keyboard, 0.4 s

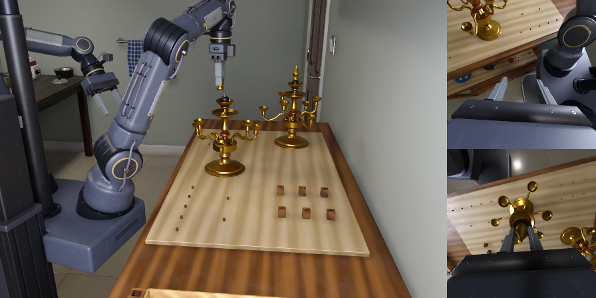R -10 263 1283, 0 100 0, 22 0 97, 27. L -361 359 1294, 48 82 -32, -56 0 -83, 60. Base. Camera 581, 0 36 93, 100 0 0

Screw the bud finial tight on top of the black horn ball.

R> d3 r1 s1 q1 x27
